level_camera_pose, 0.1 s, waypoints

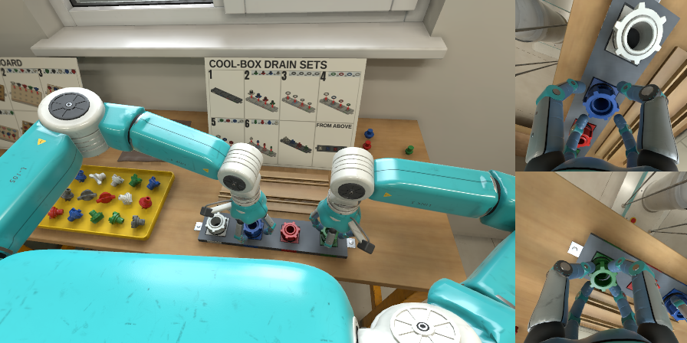R 126 576 278, -2 100 1, -91 -2 42, 31, tips 0 -21 122, 22 0 122, 0 24 123, -24 0 122. L -58 584 308, 0 100 0, -88 0 48, 62, tips 0 38 123, 37 0 123, 0 -37 123, -37 0 123. Base. Camera 630, -6 78 63, 100 8 0
R531644319498600501409498542031t500500500i500500500m500500500r500500500 L486646327500600500412500548062t500500500i500500500m500500500r500500500 B500500500

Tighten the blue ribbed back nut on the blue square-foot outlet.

R531646319498600501409498542016t500507497i485502494m498481491r520502490 L486646327500600500413500549062i501500500m500499500r499500500 B500500499
